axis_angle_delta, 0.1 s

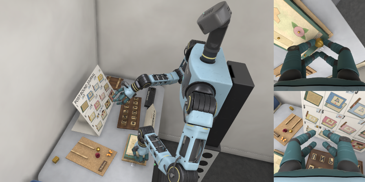R 483 -81 208, 71 27 -65, 36 -93 0, 16, tips 19 -16 131, 19 16 131, -19 16 131, -19 -16 131. L 270 186 48, 6 5 -100, -66 75 0, 15, tips 19 15 130, 19 -16 130, -19 -6 127, -19 6 126. Base. Camera 254 830 1083, 9 -76 -64, -98 -19 9

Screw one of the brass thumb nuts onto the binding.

right position: 0.0 0.0 0.0; thumb: 0.0 0.0 0.0; middle: 0.0 0.0 0.1
left position: 0.4 -0.8 0.1; rotation: -0.01 0.01 -1.00 35.5; gripper: 0.0; thumb: 0.0 -1.3 -0.6; index: 0.0 2.3 -1.1; middle: 0.0 1.0 -0.6; ring: 0.0 -1.1 -0.6
base: 0.0 0.0 0.0
